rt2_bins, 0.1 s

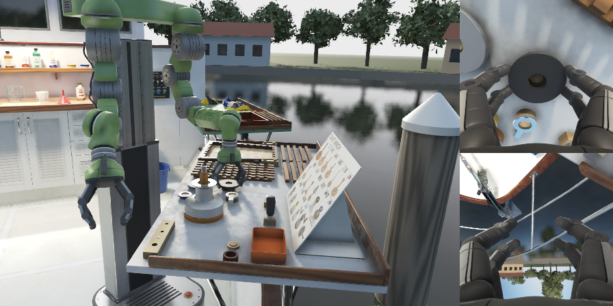R 554 -494 151, 54 -31 -79, 50 87 0, 54, tips 18 -35 146, 18 35 147, -18 35 147, -18 -35 147. L 381 137 28, 0 0 -100, 50 86 0, 74, tips 19 46 147, 18 -43 147, -18 -44 146, -18 47 147. Base. Camera 1275 -889 549, -63 73 -28, 75 66 2

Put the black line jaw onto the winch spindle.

0 128 128 128 128 128 128 145 128 128 128 128 128 128 128 128 128 128 128 128 132 117 141 128 128 128 135 128 128 128 128 128 128 128 128 128 128 128 128 128 128 128
